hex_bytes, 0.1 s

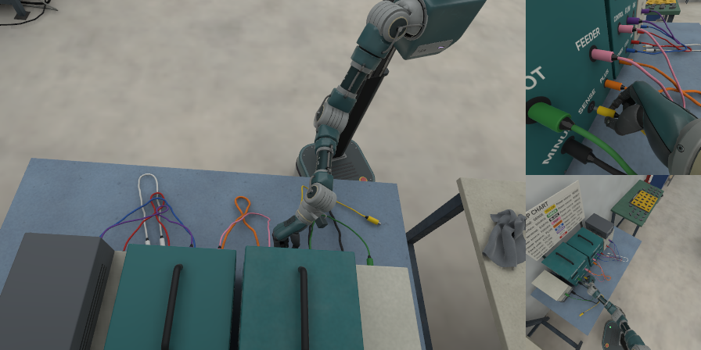R 153 1048 293, 7 77 -63, -100 5 -5, 4, tips 16 34 124, 17 60 126, 7 45 62, -10 43 56, -22 42 51. Base. Camera 1108, 7 87 49, 100 -8 0

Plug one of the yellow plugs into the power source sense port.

800800800800800800FFF800800800800800800800800800800800800800800800800800800
